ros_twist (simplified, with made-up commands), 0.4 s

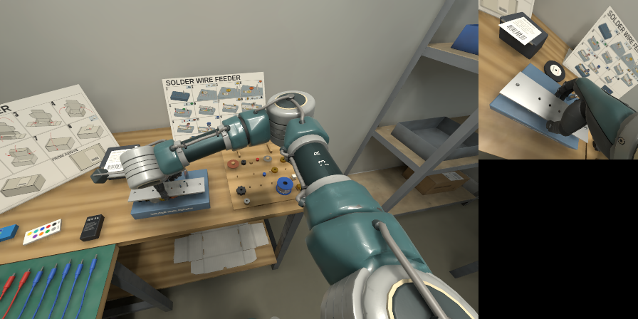R 545 -37 84, 0 0 -100, 93 -36 0, 52, tips 15 11 124, 23 79 125, 7 78 126, -10 43 56, -22 42 51. Base. Head -31 44. Camera 124 -45 553, 61 -37 -70, -52 -86 0

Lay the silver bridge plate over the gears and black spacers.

twist: {linear: {x: -0.001, y: -0.001, z: -0.016}, angular: {x: 0.00, y: 0.00, z: 0.00}}
gripper: {position: 0.037}
thumb: {thumb_x: 0.000, thumb_y: 0.000, thumb_z: 0.000}
index: {index_x: 0.000, index_y: 0.000, index_z: 0.000}
middle: {middle_x: 0.000, middle_y: 0.000, middle_z: 0.000}
ring: {ring_x: 0.000, ring_y: 0.000, ring_z: 0.000}
little: {little_x: 0.000, little_y: 0.000, little_z: 0.000}
cmd_vel: {linear: {x: 0.000, y: 0.000}, angular: {z: 0.000}}
head: {pan: 0.00, tilt: 0.00}
